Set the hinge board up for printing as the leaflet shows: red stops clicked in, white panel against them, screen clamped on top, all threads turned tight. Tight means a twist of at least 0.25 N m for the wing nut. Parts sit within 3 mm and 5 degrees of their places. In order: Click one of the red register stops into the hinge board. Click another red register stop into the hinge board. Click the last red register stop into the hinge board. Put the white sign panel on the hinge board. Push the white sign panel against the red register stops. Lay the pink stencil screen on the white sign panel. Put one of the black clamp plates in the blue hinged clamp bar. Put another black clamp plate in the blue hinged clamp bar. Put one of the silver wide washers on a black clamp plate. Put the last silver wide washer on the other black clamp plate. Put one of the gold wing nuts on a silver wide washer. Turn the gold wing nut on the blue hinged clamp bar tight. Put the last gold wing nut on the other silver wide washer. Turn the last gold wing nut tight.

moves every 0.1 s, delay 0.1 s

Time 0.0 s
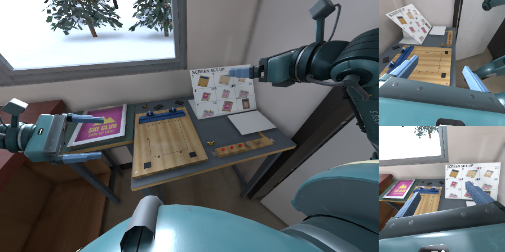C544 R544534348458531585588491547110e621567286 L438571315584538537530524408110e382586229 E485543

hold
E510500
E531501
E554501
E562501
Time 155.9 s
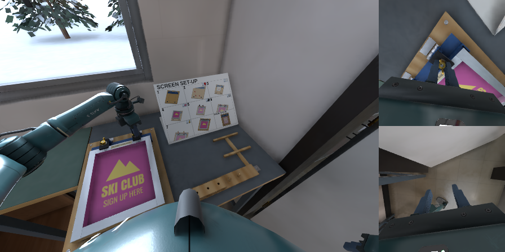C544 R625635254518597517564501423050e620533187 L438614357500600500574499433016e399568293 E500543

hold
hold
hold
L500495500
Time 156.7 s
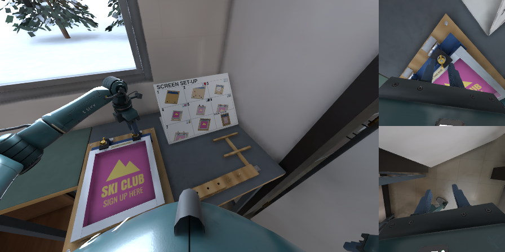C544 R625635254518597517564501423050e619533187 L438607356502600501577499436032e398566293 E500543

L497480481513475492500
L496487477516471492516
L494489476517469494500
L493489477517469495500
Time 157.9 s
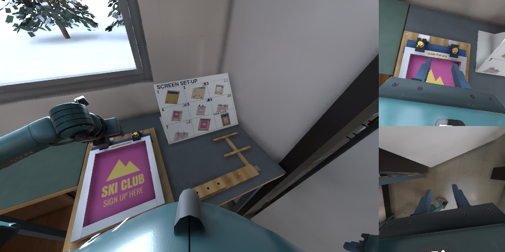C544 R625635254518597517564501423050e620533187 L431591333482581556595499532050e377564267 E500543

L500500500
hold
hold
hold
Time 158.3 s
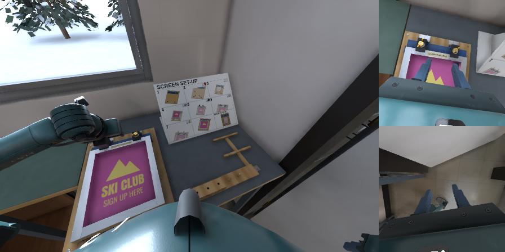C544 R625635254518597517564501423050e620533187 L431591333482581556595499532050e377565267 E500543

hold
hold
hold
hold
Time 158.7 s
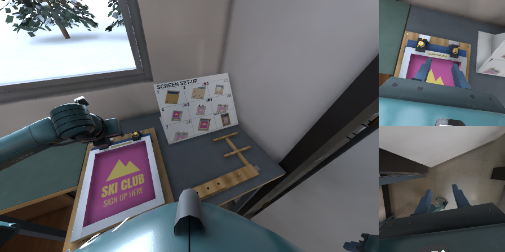C544 R625635254518597517564501423050e620533187 L431591333482581556595499532050e377565267 E500543

done
